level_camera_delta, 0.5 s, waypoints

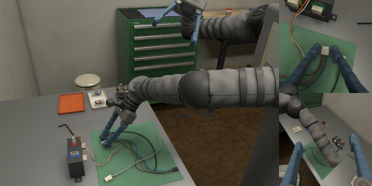R 117 224 764, -46 50 -74, -88 -37 30, 124. L -125 641 709, -55 80 -24, -40 0 92, 30. Camera 661, 1 51 86, 100 -1 0

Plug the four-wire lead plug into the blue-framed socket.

R500500500 L500502500500500500470
